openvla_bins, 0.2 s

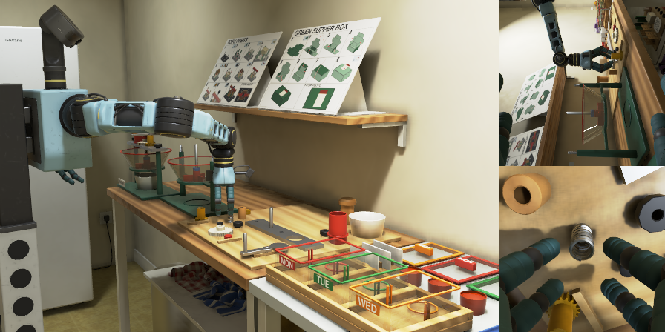R -76 133 1652, 1 99 16, 8 16 -98, 30, tips 19 -23 131, 19 23 131, -19 23 131, -19 -23 131. L -618 -11 1926, 73 7 -68, 5 99 16, 112, tips 19 66 131, 19 -66 131, -19 -66 131, -19 66 131. Base. Camera 448, -1 -99 -16

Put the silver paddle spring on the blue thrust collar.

128 129 129 128 128 128 70 128 128 128 128 128 128 128 128 128 128 128 128 128 128 128 128 128 128 255 128 128 128 128 128 128 128 128 128 128 128 128 128 128 128
